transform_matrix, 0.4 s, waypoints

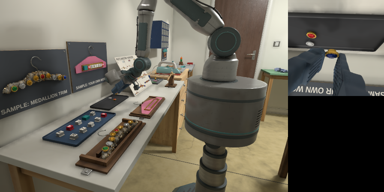R 547 227 85, 71 20 -67, -14 98 15, 19. Base. Camera -224 865 350, 62 -73 -29, -76 -65 0
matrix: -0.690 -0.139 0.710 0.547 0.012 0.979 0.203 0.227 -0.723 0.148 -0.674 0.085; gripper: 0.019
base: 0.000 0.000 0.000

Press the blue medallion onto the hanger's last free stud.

matrix: -0.628 -0.567 0.532 0.452 -0.298 0.808 0.509 0.293 -0.719 0.161 -0.676 0.091; gripper: 0.000
